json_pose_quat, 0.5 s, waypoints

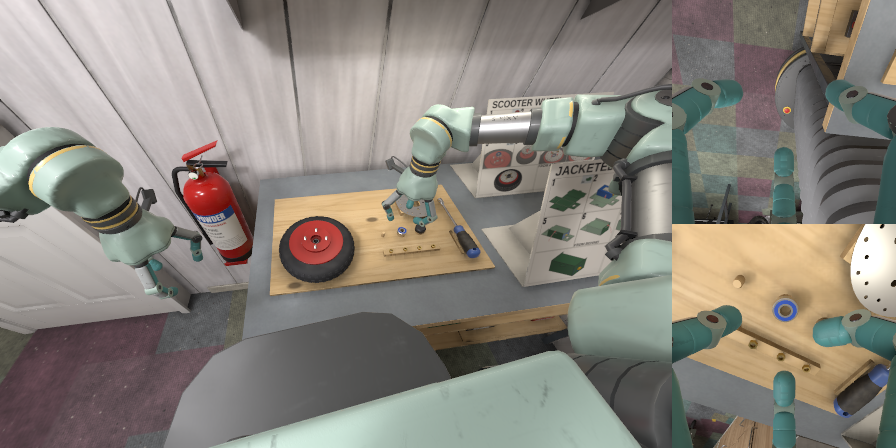R 475 -297 91, 0 1 -100, -8 -100 -1, 53, tips 0 -43 144, 27 15 134, -26 15 133. L 393 240 149, 1 0 -100, 54 -84 0, 70, tips 0 43 147, 37 -21 147, -37 -21 147. Base. Head -13 49. Camera 101 -18 555, 63 -14 -76, -22 -98 0
{"right": {"position": [0.475, -0.297, 0.091], "rotation": [0.003, -0.999, 0.041, 0.000], "gripper": 0.053, "thumb": [0.000, -0.043, 0.144], "index": [0.027, 0.015, 0.134], "middle": [-0.026, 0.015, 0.133]}, "left": {"position": [0.393, 0.240, 0.149], "rotation": [0.001, 0.959, 0.282, 0.003], "gripper": 0.070, "thumb": [0.000, 0.043, 0.147], "index": [0.037, -0.021, 0.147], "middle": [-0.037, -0.021, 0.147]}, "base": [0.000, 0.000, 0.000], "head": [-0.220, 0.861]}

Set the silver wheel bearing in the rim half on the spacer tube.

{"right": {"position": [0.475, -0.300, 0.077], "rotation": [-0.001, -0.999, 0.047, 0.001], "gripper": 0.044, "thumb": [0.000, -0.034, 0.137], "index": [0.024, 0.014, 0.133], "middle": [-0.024, 0.014, 0.133]}, "left": {"position": [0.394, 0.240, 0.149], "rotation": [0.002, 0.959, 0.282, 0.002]}}
